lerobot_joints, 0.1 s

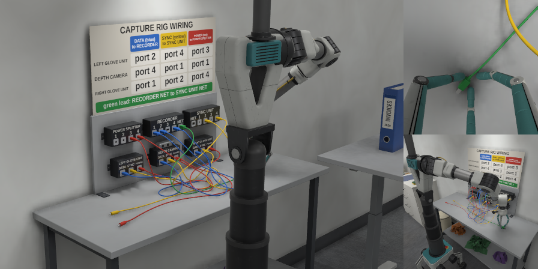R joints 68 77 -112 99 69 -48 18, 418 -553 13, 5 -6 -100, 97 26 3, 27, tips 0 -20 200, 18 10 200, -17 10 199. Torso joints 486. Base. Camera -1193 1428 843, 68 -69 -26, -71 -70 1
{"j1.pos": 68.3, "j2.pos": 77.2, "j3.pos": -111.8, "j4.pos": 99.0, "j5.pos": 69.3, "j6.pos": -48.1, "j7.pos": 17.5, "grip.pos": 16, "thumb_x.pos": 0.0, "thumb_y.pos": -20.1, "thumb_z.pos": 199.5, "index_x.pos": 17.6, "index_y.pos": 9.7, "index_z.pos": 199.5, "middle_x.pos": -17.1, "middle_y.pos": 10.4, "middle_z.pos": 199.4, "t1.pos": 486.5, "forward.pos": 0.0, "left.pos": 0.0, "turn_left.pos": 0.0}

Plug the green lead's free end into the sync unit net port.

{"j1.pos": 68.3, "j2.pos": 78.1, "j3.pos": -111.6, "j4.pos": 99.6, "j5.pos": 69.0, "j6.pos": -47.2, "j7.pos": 17.8, "grip.pos": 16, "thumb_x.pos": 0.0, "thumb_y.pos": -19.9, "thumb_z.pos": 199.0, "index_x.pos": 17.8, "index_y.pos": 10.0, "index_z.pos": 199.5, "middle_x.pos": -17.3, "middle_y.pos": 10.3, "middle_z.pos": 199.3, "t1.pos": 486.4, "forward.pos": 0.0, "left.pos": 0.0, "turn_left.pos": 0.0}
